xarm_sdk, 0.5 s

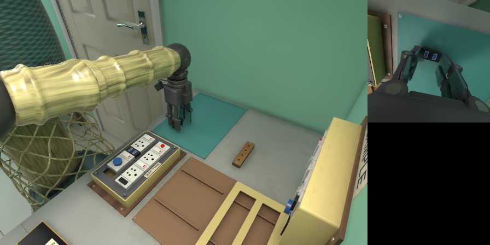R 662 76 820, 0 0 -100, 34 94 0, 45. Camera 924 -485 1321, -31 70 -64, 93 37 -4
arm.set_servo_cartesian([662.1, 76.4, 819.8, -179.8, 0.2, 160.3])
arm.set_gripper_position(343)

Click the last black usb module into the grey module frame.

arm.set_servo_cartesian([662.3, 76.3, 824.2, -179.8, 0.2, 160.3])
arm.set_gripper_position(249)
